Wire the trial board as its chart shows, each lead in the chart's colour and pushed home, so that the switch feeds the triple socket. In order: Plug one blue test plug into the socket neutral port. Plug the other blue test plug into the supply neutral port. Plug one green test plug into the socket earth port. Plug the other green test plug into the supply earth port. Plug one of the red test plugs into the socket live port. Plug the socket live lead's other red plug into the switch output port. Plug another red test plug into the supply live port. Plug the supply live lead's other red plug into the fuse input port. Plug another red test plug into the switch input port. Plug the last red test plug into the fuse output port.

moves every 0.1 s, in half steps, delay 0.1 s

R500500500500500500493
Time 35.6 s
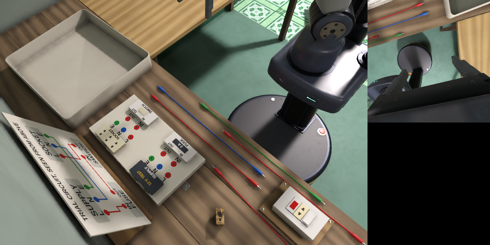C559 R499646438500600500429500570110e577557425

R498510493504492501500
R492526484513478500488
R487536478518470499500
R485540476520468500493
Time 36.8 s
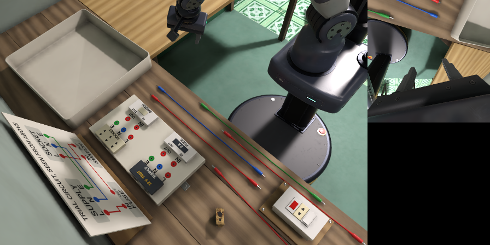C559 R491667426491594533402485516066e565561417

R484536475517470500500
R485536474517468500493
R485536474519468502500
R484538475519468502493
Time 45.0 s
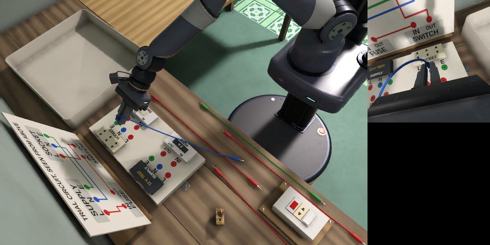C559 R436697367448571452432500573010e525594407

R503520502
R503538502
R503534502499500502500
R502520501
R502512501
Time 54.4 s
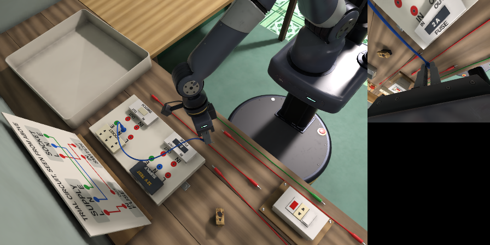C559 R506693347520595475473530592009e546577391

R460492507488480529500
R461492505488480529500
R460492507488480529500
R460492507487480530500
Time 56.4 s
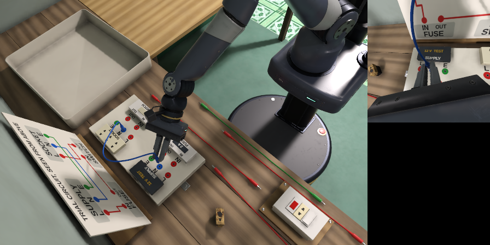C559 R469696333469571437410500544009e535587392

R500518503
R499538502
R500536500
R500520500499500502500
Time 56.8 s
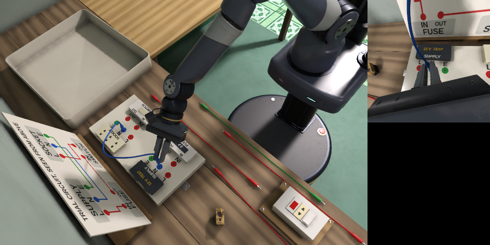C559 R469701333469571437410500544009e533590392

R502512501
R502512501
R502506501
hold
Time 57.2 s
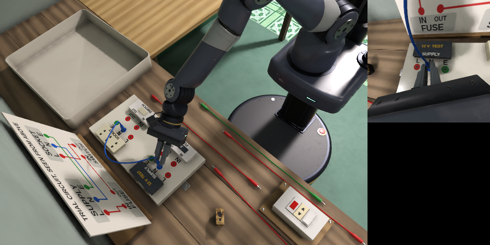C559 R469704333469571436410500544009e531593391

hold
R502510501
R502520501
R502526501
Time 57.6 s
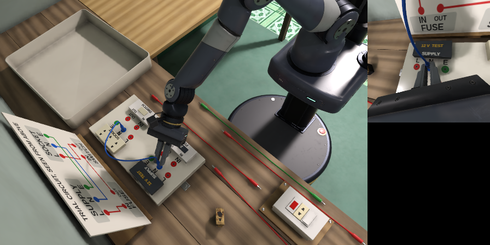C559 R469705333468570436410500544009e531593391

R502526501
R502524501
hold
hold
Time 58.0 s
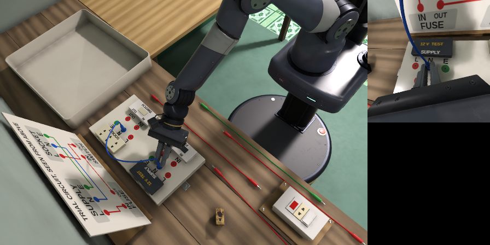C559 R469707333468569435410500544009e530595390

R502506501
R502498501
R502496501
hold
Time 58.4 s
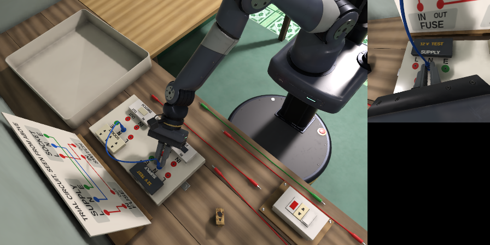C559 R469707333469570436410500544009e530595390

hold
R502498504
R500500503500500500514
hold
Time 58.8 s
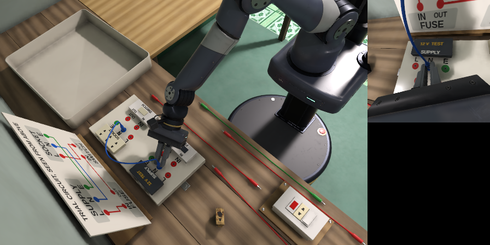C559 R469707333469571436410500544009e530595390

hold
hold
hold
hold
R519468532503498500500
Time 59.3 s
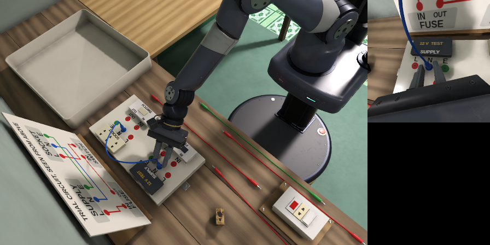C559 R469707333469571437410500544023e530595390

R531440561507496500500
R534442571518490503500
R532464564526484505500
R529478557532482504500
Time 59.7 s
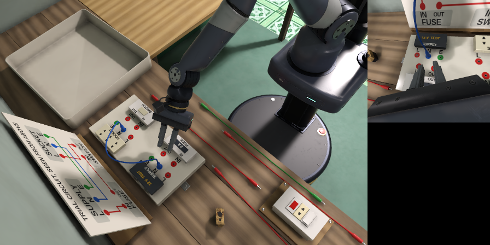C559 R475697345471576442408495539023e536584397

R529482554534482505500
R530486550534482505500
R532492544536480505500
R531502536536480505500
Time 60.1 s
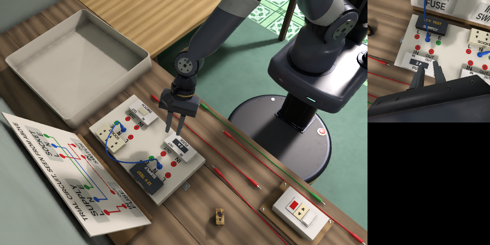C559 R481694356475587457404484523023e544576400

R531506531534482505500
R531510528534482505500
R532508527534482505500
R532508527534482505500
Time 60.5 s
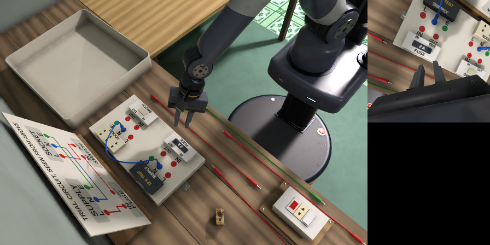C559 R487695362476594477403476504023e549573398

R532508527534482505500
R531508526534482505500
R532508527535480504500
R530508527534480505500
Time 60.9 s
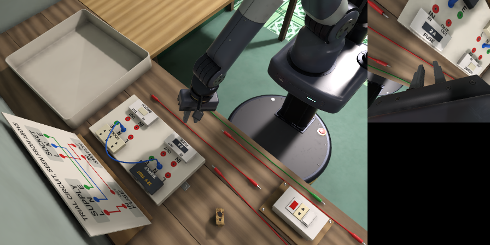C559 R494697367474597497405474485023e552572395

R531508528534482505500
R531506526534482505500
R529506524534482505500
R529506524534482505500
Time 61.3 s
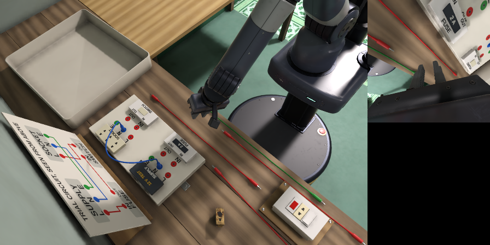C559 R501699373470594517409477465023e555572390

R530504527534482505500
R530504527534480505500
R531506526532482504500
R529504524532482504500
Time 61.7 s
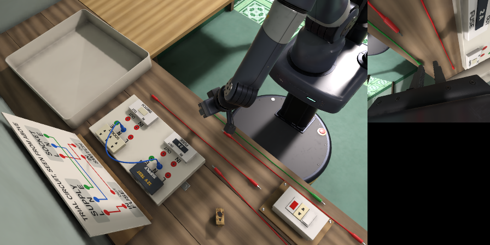C559 R507700378463586535416485448023e557573384

R529504524534482505500
R529504524534482505500
R526502522531482506500
R516500515519488502500
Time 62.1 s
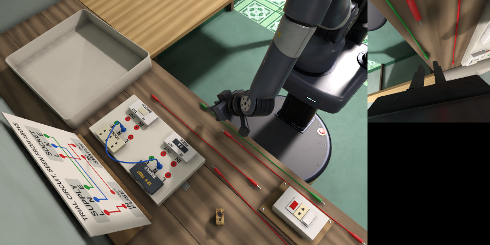C559 R513701383454574549425497434023e559577377

R506500505507496500500
hold
hold
hold
hold
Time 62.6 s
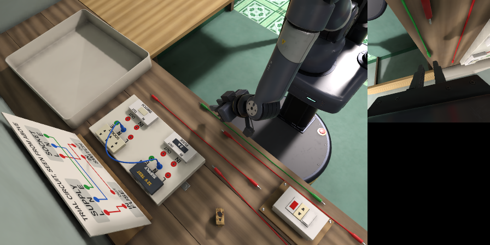C559 R515701384452571552427500432023e560578374

R500500503
hold
hold
R499500502
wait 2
R485516516
R470534530
R463542535
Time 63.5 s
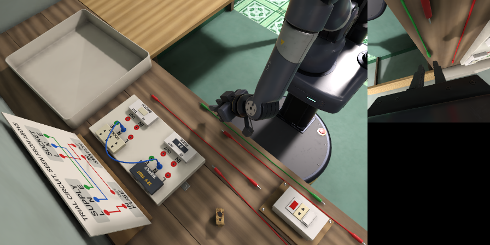C559 R514702386452571552427500432023e558580374

R467540533500498500500
R478534523
R488528513
R495522506
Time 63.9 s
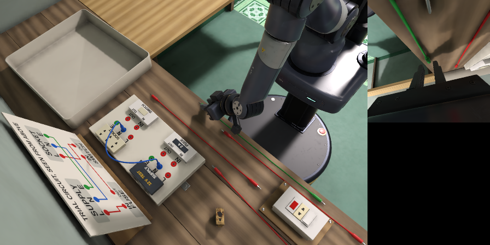C559 R507711392452571552427501431023e548587374

R498516503
R500508503
hold
R502504501500500500477
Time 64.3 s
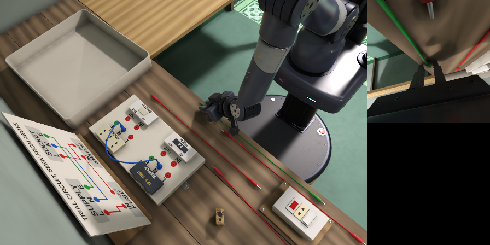C559 R506715393451571552427500431023e546590373

hold
hold
hold
R497504500
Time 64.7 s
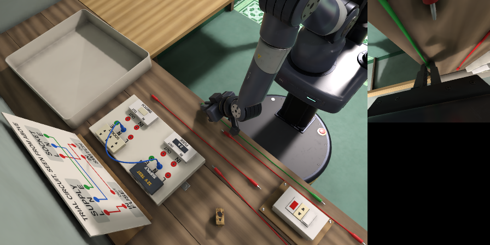C559 R506715393451570552427501431010e546590373

hold
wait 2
R492474501493502500500
R484446501486506499500
R475438504478514499500
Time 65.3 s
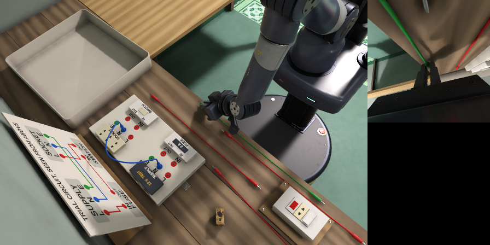C559 R505711393452572550427498432010e547588374

R466450502472518497500
R460456500470520497500
R460458500468520499500
R461464498468520499500
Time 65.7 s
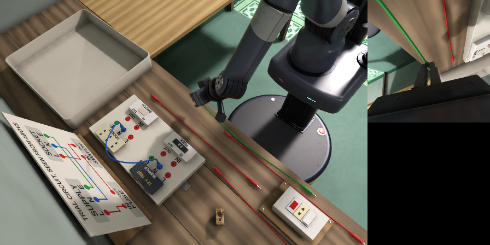C559 R498700393459582540418487444010e551576388

R458468499468520499500
R457476500468520499500
R456484499467520497500
R454490498467520497500
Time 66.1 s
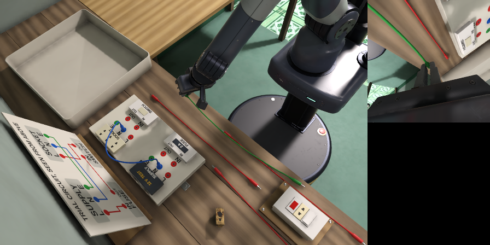C559 R488694392465590525411476462010e552571398

R453494499470520497500
R451496498468520499500
R452496497468520499500
R451494498467520497500
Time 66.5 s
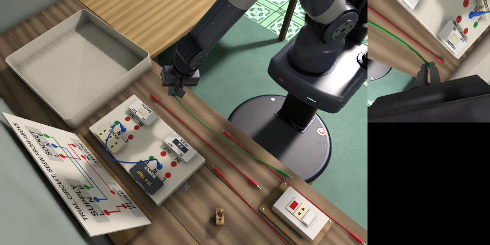C559 R478693392469595508406471483010e548572404

R451494498467518497500
R451494498468520499500
R452492497468520499500
R452492497467520497500
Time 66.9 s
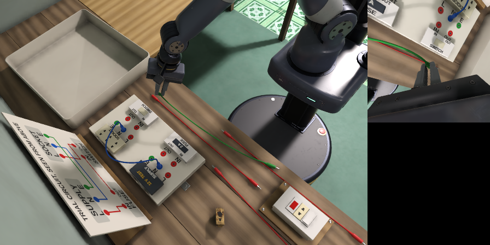C559 R467692391471595490404471504010e543575409

R451492498467520497500
R451492498468520499500
R451492498468520499500
R451492498468520499500
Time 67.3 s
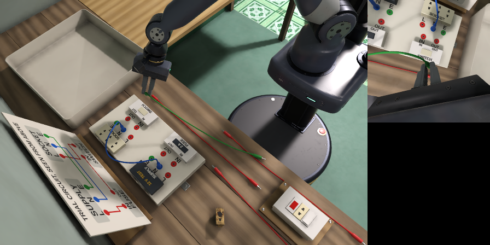C559 R456691391470591472406476525010e537579414

R448490499467520497500
R448490496467520497500
R448494489468520499500
R444504471468520499500
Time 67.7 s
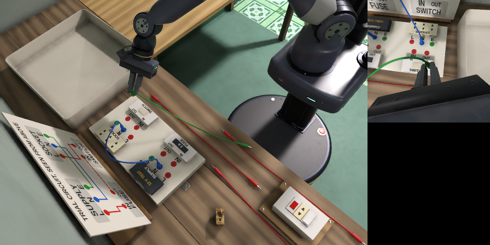C559 R444689390466583456411486544010e531585418

R440512450470520500500
R442520434473516500500
R451524433478514499500
R469524454487508500500
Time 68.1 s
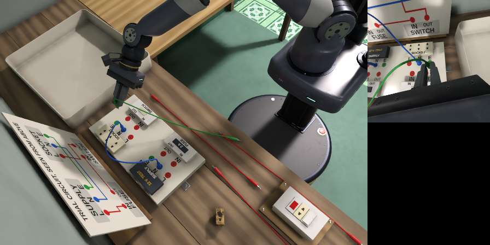C559 R432693379460573444418498557010e523595417

R490518480
R501508496
R503502500
R502498501500502500500
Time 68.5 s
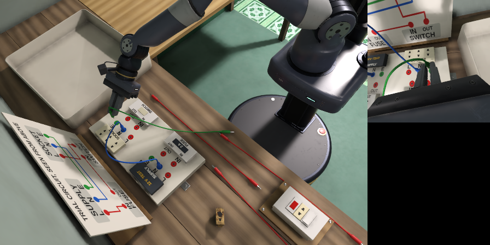C559 R429696375458571443419500559010e520602415

R502498501
R503498500500500500500
hold
R503514500
R504534501
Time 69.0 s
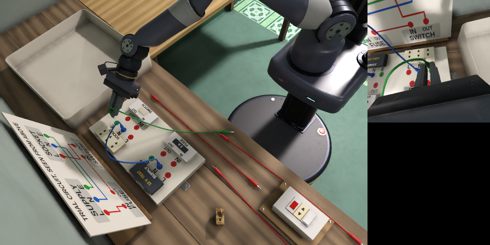C559 R429696375458571443419500559010e520601414

R503536500
R502522501
R502514501
R502514501
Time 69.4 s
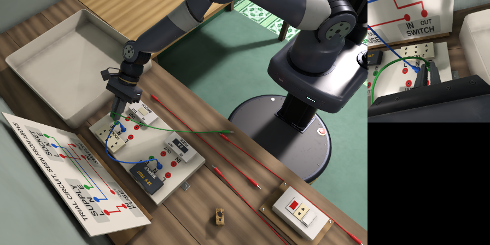C559 R429703375458571443419500559010e518605414

R503510500
hold
hold
R502512501
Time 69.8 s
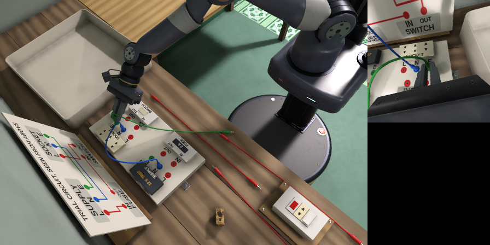C559 R429705375458570443419500559009e517606414

R502520501
R502526501
R502528501
hold
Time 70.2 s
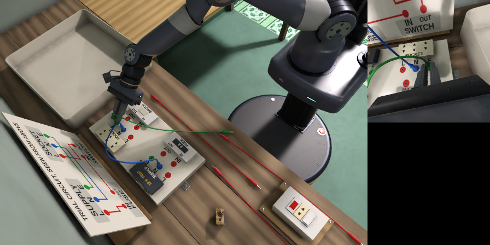C559 R429706375458570442419500559010e517608414

R502518501
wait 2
R502508501
R502498501
R502496501
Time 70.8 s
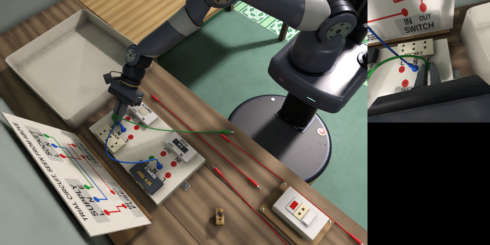C559 R429707375458570442419500559009e516608414

hold
hold
R502498501
R502500501500500500514
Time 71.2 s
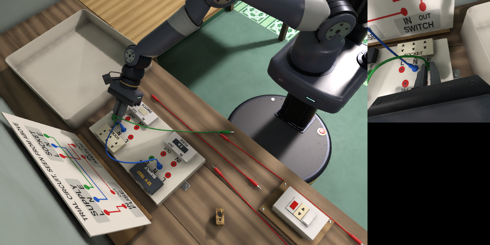C559 R429707375458571443419500559009e516608414

hold
hold
hold
hold
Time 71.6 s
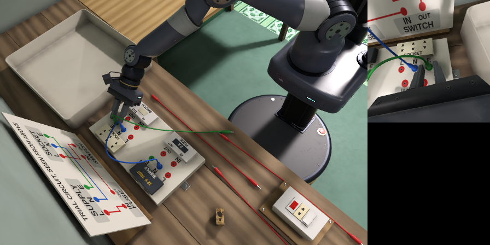C559 R429707375458571443419500559023e516608414

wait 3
R503498500
hold
R503496500
hold
R503498500
R506494505
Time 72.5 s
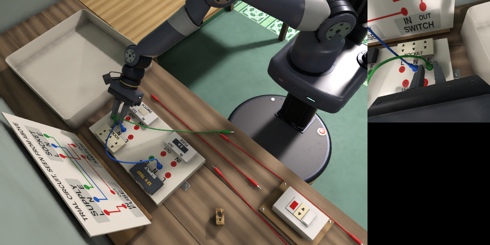C559 R429707375458571443419500559023e517608414

R522470527
R539444552502502497500
R549440567508508486500
R555452569512512477500
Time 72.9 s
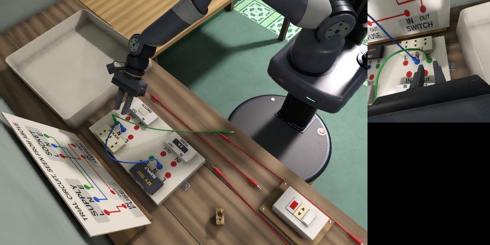C559 R435699382459572445420501560023e520601417

R557468558513514472500
R557480541514514471500
R558494513516514469500
R557504491517514468500
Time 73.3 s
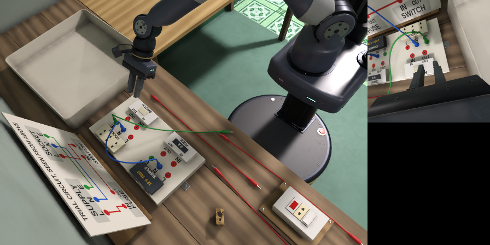C559 R447693393469584456428510568023e528588420

R557508481517516468500
R558510479516516469500
R558510476516514472500
R556510475517514470500
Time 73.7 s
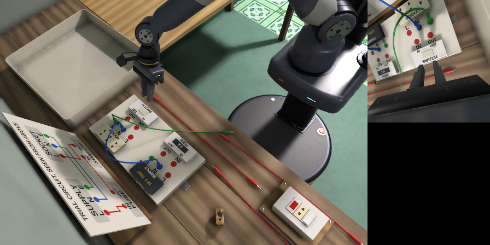C559 R459695388486594469439517578023e531585415

R558508476516516469500
R558508476516516469500
R558508476514514471500
R559508475514514471500
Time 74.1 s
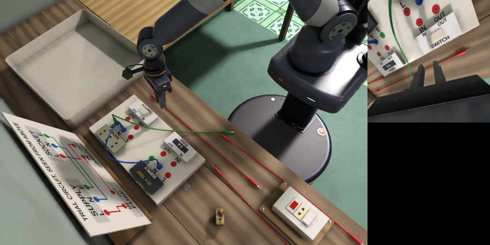C559 R471697383504598481453519586023e532585408

R558506476514514471500
R556504475514514471500
R559506475514514471500
R558506476514516471500
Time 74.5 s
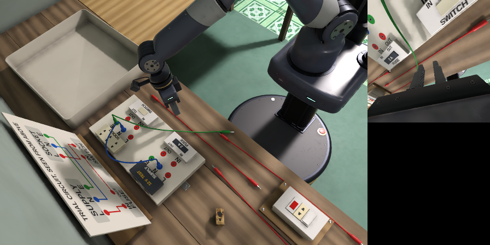C559 R483699377524597490466518592023e532587402

R559504475516516469500
R559504475516514469500
R556504475514514471500
R556504475514514471500
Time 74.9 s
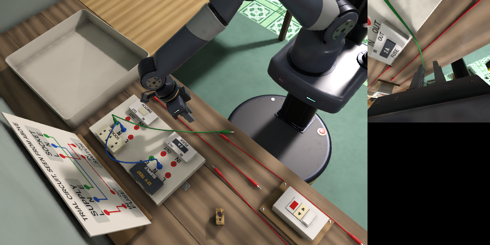C559 R496700371544590497481513597023e530591397

R558502473514514471500
R558502473514516471500
R558502473513516470500
R554502475513514472500
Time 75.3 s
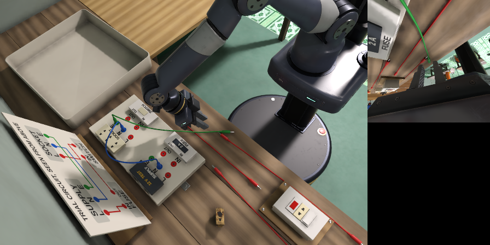C559 R508701366563578500494504600023e529596391

R534500485508508483500
hold
R502498501
R500498500500500500500
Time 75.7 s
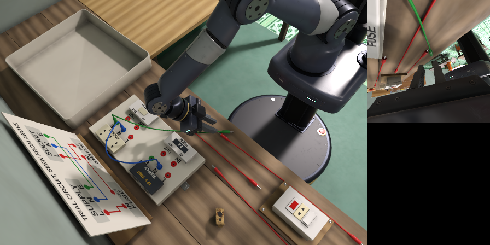C559 R514701363571571501499500600023e528600388

hold
R505502504
R523516510500502500500
R541532516500506500500
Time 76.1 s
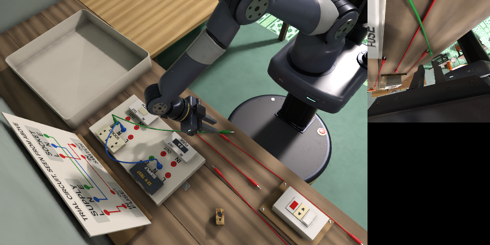C559 R515702363571571501499500600023e528600388

R548540519500506500500
R545540517500506500500
R527534510
R512526507
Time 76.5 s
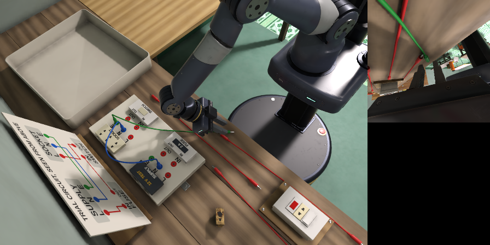C559 R524710366571570498504499600023e528600389

R505514514
R503506522
R500510517
R500512507
